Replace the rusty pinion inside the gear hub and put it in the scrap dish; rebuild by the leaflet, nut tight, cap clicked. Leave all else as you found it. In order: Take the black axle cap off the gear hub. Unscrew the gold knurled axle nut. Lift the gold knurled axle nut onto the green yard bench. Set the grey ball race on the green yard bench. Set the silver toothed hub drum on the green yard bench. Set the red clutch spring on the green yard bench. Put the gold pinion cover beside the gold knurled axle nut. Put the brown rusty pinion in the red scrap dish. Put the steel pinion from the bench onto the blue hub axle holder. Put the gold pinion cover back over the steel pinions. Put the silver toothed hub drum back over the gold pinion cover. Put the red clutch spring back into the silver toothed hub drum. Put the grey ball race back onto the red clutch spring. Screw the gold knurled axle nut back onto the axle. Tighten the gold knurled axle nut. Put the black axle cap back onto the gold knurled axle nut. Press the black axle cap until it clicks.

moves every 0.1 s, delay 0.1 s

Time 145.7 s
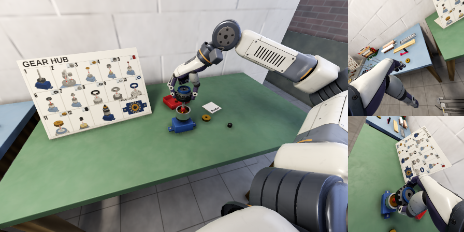C540 R506569361500600500403500526050t516514624i524578625m506579625r490543556l478542551e602545325 L348550224500600500558500418096t515512623i521394624m504394625r487393622l472396602e382558148 E464541

R500502499
R500502500
hold
hold
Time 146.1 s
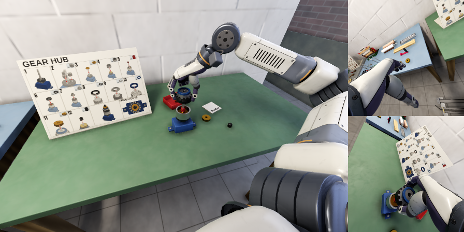C540 R507571361500600500403500526050t516514624i524578625m506579625r490543556l478542551e602546325 L348550224500600500558500418096t515512623i521394624m504394625r487393622l472396602e382558148 E464541

R500498499
hold
Rt500530493
hold
R500500500
R500507500
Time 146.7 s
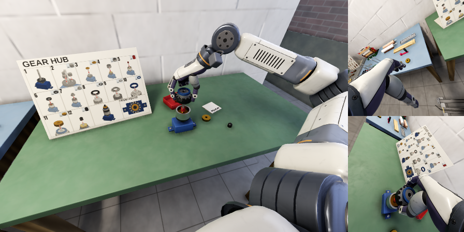C540 R507571360500600500403500526050t515514624i524578625m506579625r490543556l478542551e602546325 L348550224500600500558500418096t515512623i521394624m504394625r487393622l472396602e382558148 E464541

R500514499
R500519499
R500519500
R500517500
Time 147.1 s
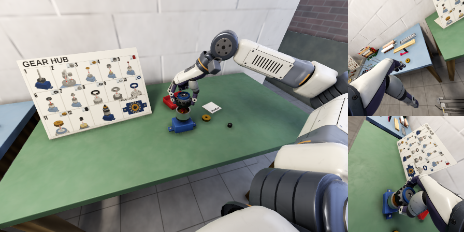C540 R507576360500600500403500526050t514514624i524578625m506579625r490543556l478542551e603548324 L348550224500600500558500418096t515512623i521394624m504394625r487393622l472396602e382558148 E464541

R500512500
R500507499
R500504499t502520497i499490499m500490498
Rt500505500i500498500m500498500
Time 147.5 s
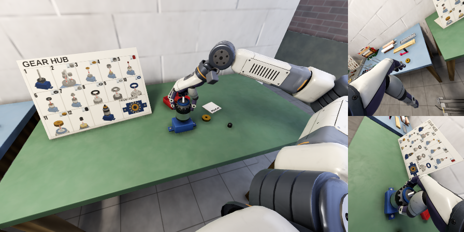C540 R507582360500600500403500526050t514514624i524578625m506579625r490543556l478542551e604549323 L348550224500600500558500418096t515512623i521394624m504394625r487393622l472396602e382558148 E464541

Rt500499500i500502500m500502500
Rt500497500i500504500m500503500
Rt500493500i500506500m500506500r500499501l500500501
Rt501490500i500510500m500510500r500498504
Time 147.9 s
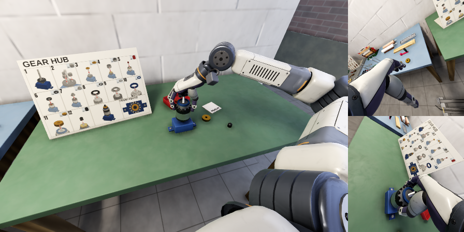C540 R507582360500600500403500526055t514511625i524581625m506582625r490543556l478542551e604550323 L348550224500600500558500418096t515512623i521394624m504394625r487393622l472396602e382558148 E464541

Rt501493500i500507500m500506500l501498505
Rt501498500r500499507l501499503
Rt500501500l501499505
Rl500499504
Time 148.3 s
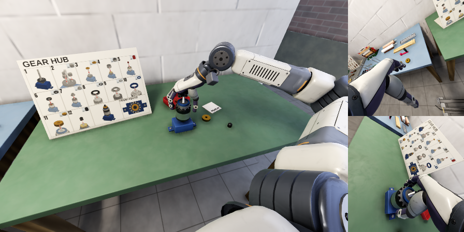C540 R507582360500600500403500526072t515503625i524589625m507589625r490541561l478540555e604550323 L348550224500600500558500418096t515512623i521394624m504394625r487393622l472396602e382558148 E464541

Rr500500502l501499503
Rr500500502l500500502
hold
Rl500500501
R500494501
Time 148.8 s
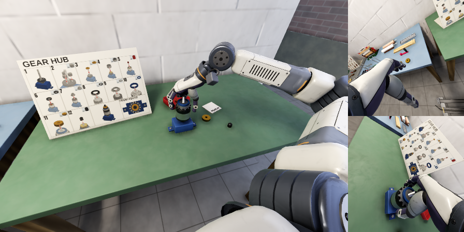C540 R507582360500600500403500526070t515504625i524589625m507589625r490541566l478539559e604550323 L348550224500600500558500418096t515512623i521394624m504394625r487393622l472396602e382558148 E464541

R500484500t500501500i500498500m500498500r500499500
R500469500t500507500i500494500m500493500
R500455500t500508500i499496500m500496500r500500499l501500499
R508457504t500505500i500495500m500495500r501500500l501500500
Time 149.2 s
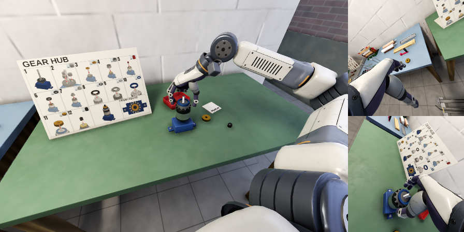C540 R507574361500600500403500526063t515508625i524586625m506585625r490540566l478539560e603548324 L348550224500600500558500418096t515512623i521394624m504394625r487393622l472396602e382558148 E464541

R520470509t500503500i500495500m500495500
R534491516t500503500i500495500m500495500r500500501
R544509521t500504500
R547523523t500505500i500497500m500497500r499500500
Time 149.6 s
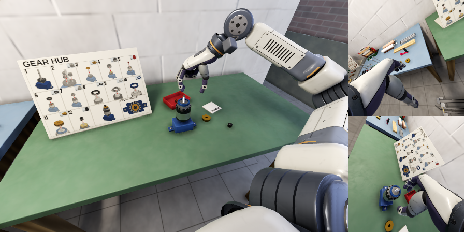C540 R516564365500600500403500526052t515512625i524580625m506580625r490540566l479539560e603547324 L349550224500600500558500418096t515512623i521394624m504394625r487393622l472396602e382558148 E464541

R545530522t499500500i500499500m500499500
R536539517t499500500e513522483 Le501500500
R525549511e511520483
R513554506e508517486
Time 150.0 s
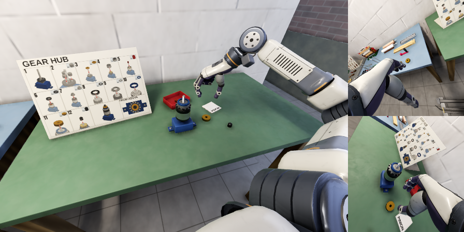C540 R533577373500600500403500526049t515514625i524579625m506578625r490540566l479539560e610556316 L348550224500600500558500418096t515512623i521394624m504394625r487393622l472396602e382557148 E464541

R505555503t501500500e506512489
R501546500e504509492
R500533499
R499518500
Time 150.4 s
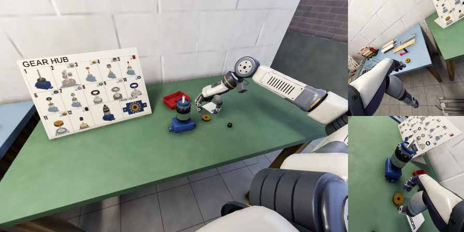C540 R535598374500600500403500526049t515515625i524579625m506578625r490540566l479539560e613562311 L348550224500600500558500418096t515512623i521394624m504394625r487393622l472396602e383558148 E464541

hold
hold
hold
hold
R500504499
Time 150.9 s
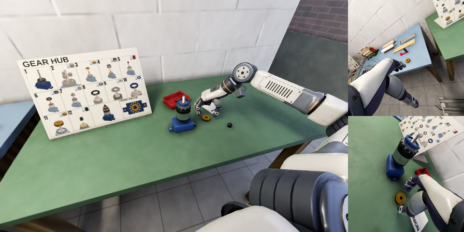C540 R535601374500600500403500526049t515515625i524579625m506578625r490540566l479539560e613562311 L348550224500600500558500418096t515512623i521394624m504394625r487393622l472396602e383558148 E464541

R500509499
R500511499
R500510500t500505500i500495500m500495500
R501507500
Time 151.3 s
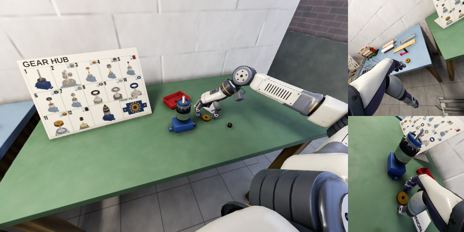C540 R535604374500600500403500526049t515515625i524579625m506578625r490540566l479539560e613563310 L348550224500600500558500418096t515512623i521394624m504394625r487393622l472396602e383558148 E464541

R501504500t500505500i500495500m500495500
R500501500t500505500i500495500m500495500
Rt500504500i500495500m500495500
Rt500505500i500495500m500495500
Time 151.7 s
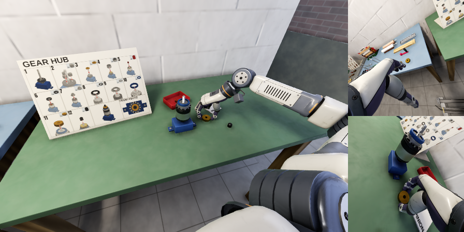C540 R535606374500600500403500526035t515521625i524572625m506571626r490540566l479539560e613563310 L348550224500600500558500418096t515512623i521394624m504394625r487393622l472396602e383558148 E464541

Rt500501500i500499500m500499500
Rt500507498i500498499m500497498r500500499l500500499
Rt501513497i499495499m500495498r500500497l500500497
Rt501516496i499493498m500493497
Rt501514497r500500497l501500497
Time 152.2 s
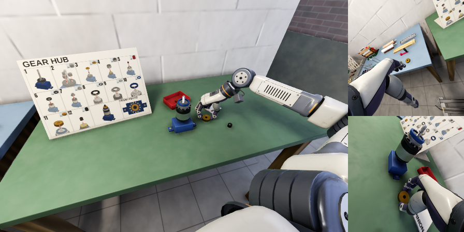C540 R535606374500600500403500526032t516523624i524570625m506570625r490540564l479539558e613563310 L348550224500600500558500418096t515512623i521394624m504394625r487393622l472396602e383558148 E464541

Rt501514497i499492498m500492498r500500497
R500495500l501501498
R500487500i499493499r500500497l500500498
R499473500
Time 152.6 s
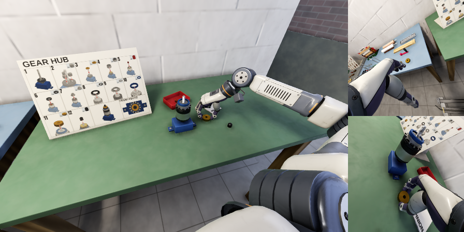C540 R535605374500600500403500526032t516523624i524569625m507570625r490540561l479540555e613563310 L348550224500600500558500418096t515512623i521394624m504394625r487393622l472396602e383558148 E464541

R499458500r500501497l500500498
R495448498
R490444495
R481446491r500501498l500501498
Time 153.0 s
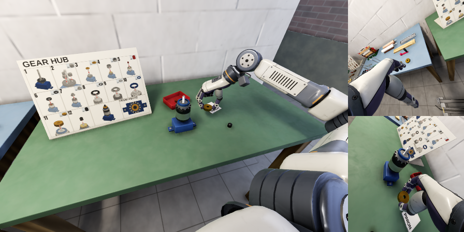C540 R534588373500600500403500526032t516523624i524570625m507570625r490541558l479540553e612561312 L348550224500600500558500418096t515512623i521394624m504394625r487393622l472396602e383558148 E464541

R473451487
R465458484
R460464481r500502499l500501499
R457471480
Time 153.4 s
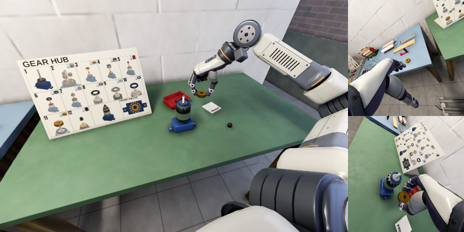C540 R522568368500600500403500526032t516523624i524570625m507570625r490541556l478541551e607553319 L348550224500600500558500418096t515512623i521394624m504394625r487393622l472396602e383558148 E464541

R458478480e482473516
R467491484
R483506492
R496514498
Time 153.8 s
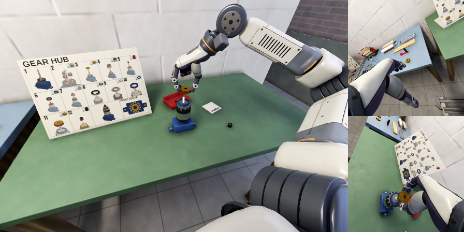C540 R507562361500600500403500526032t516523624i524570625m507570625r490543556l478542550e601543326 L349550224500600500558500418096t515512623i521394624m504394625r487393622l472396602e383557148 E464541

hold
hold
hold
hold
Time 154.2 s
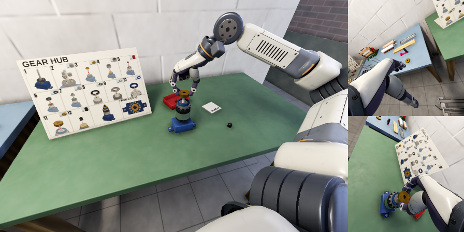C540 R507565360500600500403500526032t516523624i524570625m507570625r490543556l478542550e601544325 L348550224500600500558500418096t515512623i521394624m504394625r487393622l472396602e382557148 E464541

R500500500
R500500500
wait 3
R500502500
R500504500
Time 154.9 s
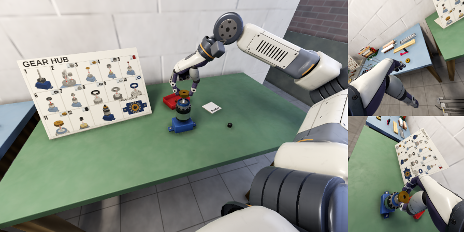C540 R507565360500600500403500526032t516523624i524570625m507570625r490543556l478542550e601544325 L348550224500600500558500418096t515512623i521394624m504394625r487393622l472396602e383558148 E464541

R500505500
R499504500
R499504500
R500503500
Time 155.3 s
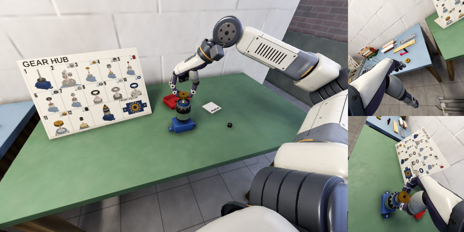C540 R506567360500600500403500526032t516523624i524570625m507570625r490543556l478542550e601545325 L348550224500600500558500418096t515512623i521394624m504394625r487393622l472396602e383558148 E464541

R501502500
hold
R500500500
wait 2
R500500500500486500500
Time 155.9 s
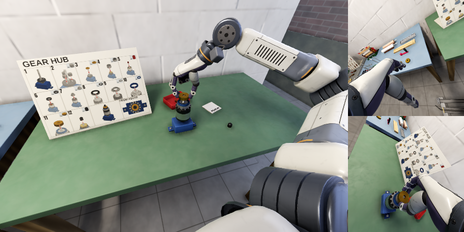C540 R507568360500600500403500526032t516523624i524569625m507570625r490543556l478542550e601545325 L348550224500600500558500418096t515512623i521394624m504394625r487393622l472396602e383558148 E464541

R500500500500472500500
R500501500500459500500
R500501500500452500500
R500500500500448500500e472482520
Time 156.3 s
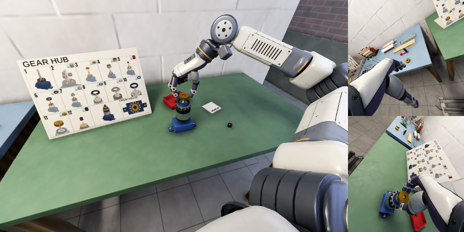C540 R507568360500600500400500492032t516523624i524570626m507570625r490543556l478542550e598543328 L348550224500600500558500418096t515512623i521394624m504394625r487393622l472396602e383558148 E464541

R500500500500448500500
R500500500500447500500
R500501500500447500500e460485521
R500501501500447500500
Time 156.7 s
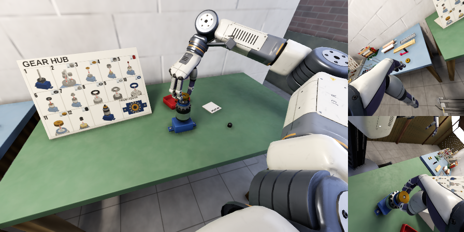C540 R507568360500600500431500427032t516523624i524569626m507570625r490543556l478542550e586537336 L348550224500600500558500418096t515512623i521394624m504394625r487393622l472396602e383557148 E464541

R500501500500448500500
R499501500500454500500e466490512
R499501500500460500500e471475504
R500500500501462499500e472456494
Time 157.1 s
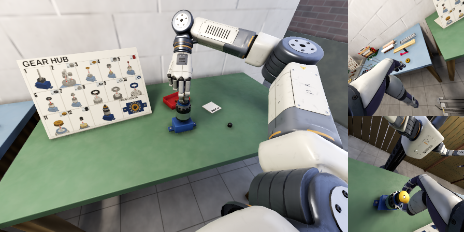C540 R507568360499600500495500400032t516523624i524569626m507570625r490543556l478542550e571532343 L349550224500600500558500418096t515512623i521394624m504394625r487393622l472396602e383557148 E464541

R500500499501456499500e467445487
R500499500500453500500e467450484
R500499500500456500500e474464486
R501501500500465500500e485479491
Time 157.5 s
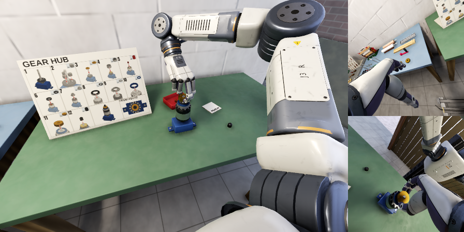C540 R507569361500600500552500415032t516523624i524570626m507570625r490543556l478542550e558514339 L348550224500600500558500418096t515512623i521394624m504394625r487393622l472396602e383558148 E464541

R501503500500480500500
R500505500500492500500t500514497
R500505500
R500503500500503500500
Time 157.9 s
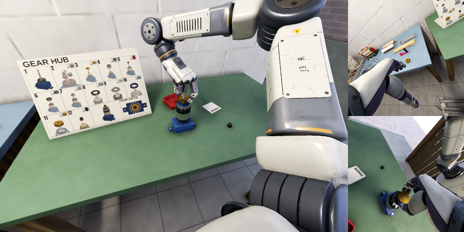C540 R507570360500600500577500437032t516523624i524569626m507570625r490543556l478542550e554509337 L348550224500600500558500418096t515512623i521394624m504394625r487393622l472396602e383558148 E464541

R500501500500516500500e505510505
R500500500500530500500e513520509
R500500500500543500500e522528510
R500500500500551501500e529528507
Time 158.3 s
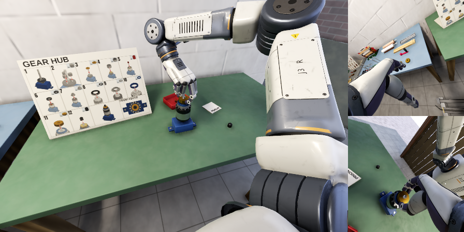C540 R507571361500600500563500422032t515523624i524569625m507570625r490543556l478542550e557513339 L348550224500600500558500418096t515512623i521394624m504394625r487393622l472396602e383558148 E464541

R500500500500554501500e535527502
R500500500500555500500e540528498
R500500500500555500500e543529494
R500500500500555500500
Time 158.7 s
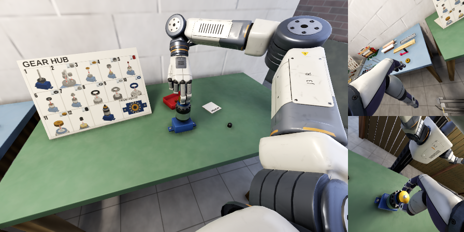C540 R507571361500600500494500400032t515523624i524569625m507570625r490543556l478542550e570524341 L348550224500600500558500418096t515512623i521394624m504394625r487393622l472396602e383558148 E464541

R500500500500555500500e544525484
R500500500500555500500
R500500500500556500500
R500500500500555500500
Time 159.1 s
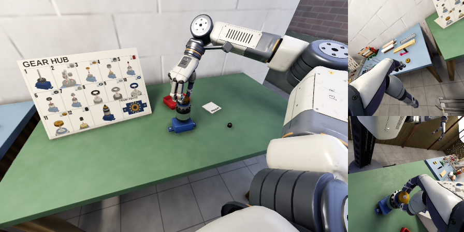C540 R507571360501600500426500433032t515523624i524569625m507570625r490543556l478542550e588534335 L348550224500600500558500418096t515512623i521394624m504394625r487393622l472396602e383558148 E464541

R500500500501555500500
R500500500501555500500
R501500500500554500500
R501500500500553501500t502514497i499493498
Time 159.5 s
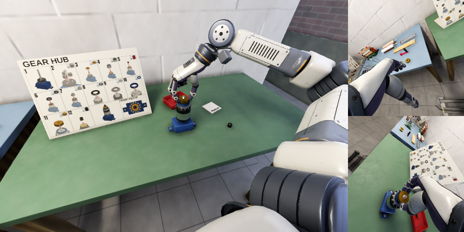C540 R507571360501600500400501504032t515523624i524569625m507570625r490543556l478542550e600543326 L348550224500600500558500418096t515512623i521394624m504394625r487393622l472396602e383558148 E464541

R500500500500553500500
R500500500500553500500e495487503
R500500500500554499500
R501500500500555499500
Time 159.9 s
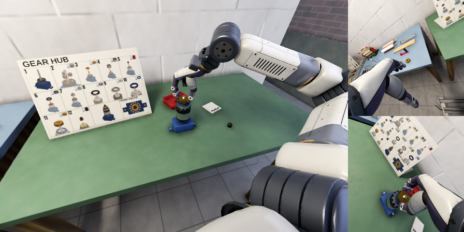C540 R506571360500600500429500570031t515523624i524569625m507570625r490543556l478542550e602544324 L348550224500600500558500418096t515512623i521394624m504394625r487393622l472396602e383558148 E464541

R500500500500555500500e470459516
R500500500500555500500
R500500500500556500500
R500500500499556499500e449457514
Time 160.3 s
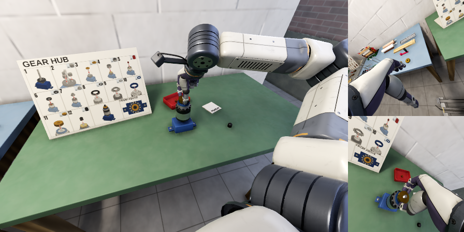C540 R507571360499600500498500600032t515523624i524570625m507570625r490543556l478542550e591529330 L348550224500600500558500418096t515512623i521394624m504394625r487393622l472396602e383557148 E464541

R500500500500556499500e449461510
R500500500500555500500
R500500500500555500500e457482509
R500500500500554500500t502511498i499494499m499494498e462484505
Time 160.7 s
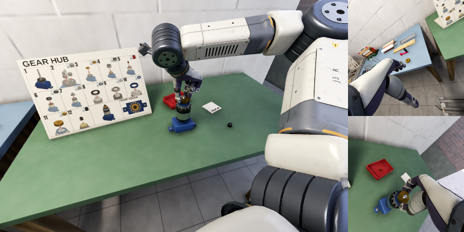C540 R507571361500600500569500573031t515523624i524569625m507570625r490543556l478542550e571515335 L349550224500600500558500418096t515512623i521394624m504394625r487393622l472396602e383557148 E464541

R500500500500549499500t501504499i500498499m500498499e469486502
R500500500500540500500t500499500i500501500m500501500e476485497
R500500500500524500500t500497500i500503500m500503500
R500500500500510500500t500495500i500505500m500505500
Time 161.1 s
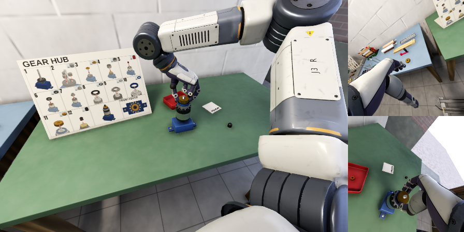C540 R507571361500600500599500513033t516522624i525570625m507571625r490543556l478542550e558509336 L349550224500600500558500418096t515512623i521394624m504394625r487393622l472396602e383557148 E464541

hold
Rt500498500m500503500r500499502l500499501
R500500500i499501500r500497503l500499503
R500500500500493500500r500498506l501498506
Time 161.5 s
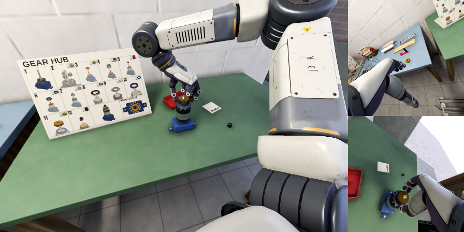C540 R507571361500600500600500504043t515518624i525575625m507575625r490543556l478541551e557508336 L348550224500600500558500418096t515512623i521394624m504394625r487393622l472396602e383558148 E464541

R500500500500480500500r500499504
R500500500500466501500l501500502e517499495
R501499500500454501500r500500502l500500502
R501499499500447500500
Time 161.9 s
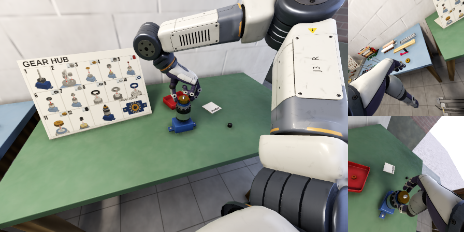C540 R507571361500600499596500529043t515518624i524575625m506576625r490541561l479539556e560508335 L348550224500600500558500418096t515512623i521394624m504394625r487393622l472396602e383558148 E464541

R500500499500445500500r500500502e542515492
R500500500500445500500r500500502l500500502
R500500500500446500500r500500502e550538494
R500500500500445501500r500500502e550554495
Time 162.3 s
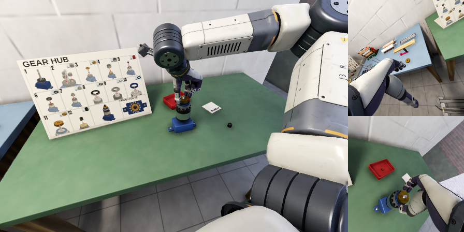C540 R507571361500600499550500587043t515518624i524575625m506576625r490540564l478539558e576514332 L348550224500600500558500418096t515512623i521394624m504394625r487393622l472396602e383558148 E464541

R501501500500445501500l501500501
R501501500500445500500
R501500500500445500500
R500500500500445500500
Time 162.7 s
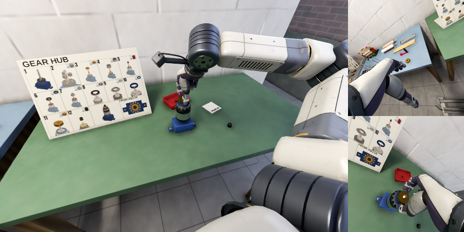C540 R506571360500600499475501597043t515518624i524575625m506576625r490540566l479539560e595534328 L348550224500600500558500418096t515512623i521394624m504394625r487393622l472396602e382558148 E464541

R500501500500446501500
R500501501500447501500
R500500501500448500500
R500500500500447500500e494492505
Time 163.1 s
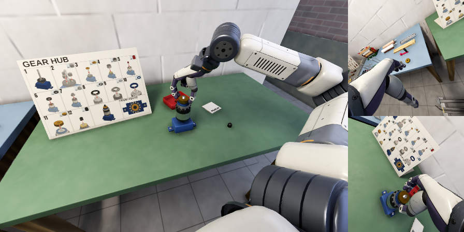C540 R507571360500600500415500553043t515518624i524575625m506576625r490541566l479539560e603546324 L348550224500600500558500418096t515512623i521394624m504394625r487393622l472396602e382558148 E464541

R500500500500446500500
R500500501500445500500
R500500500499445500500
R499500500499444500500e465478523
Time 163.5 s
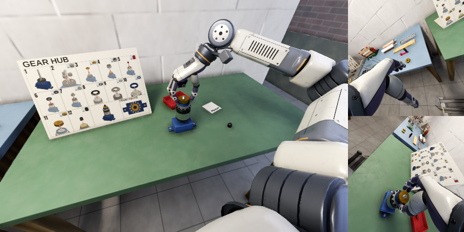C540 R507571361501600500402501481043t515518624i524575625m506576625r490541566l479539560e598541328 L348550224500600500558500418096t515512623i521394624m504394625r487393622l472396602e383558148 E464541

R499500500500445501500
R499500500500444501500e458481522
R500500500500444500500
R500500500500445499500e456486518
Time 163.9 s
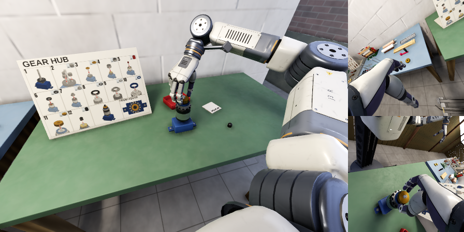C540 R507571361500600500443500418043t515518624i524575625m506576625r490541566l479539560e583533337 L348550224500600500558500418096t515512623i521394624m504394625r487393622l472396602e383557148 E464541

R500500500500445499500e459486513
R499500500500445500500e461476506
R500500500500448500500e463460496
R500500500501451499500t500505500i500496500m500495500e467454489
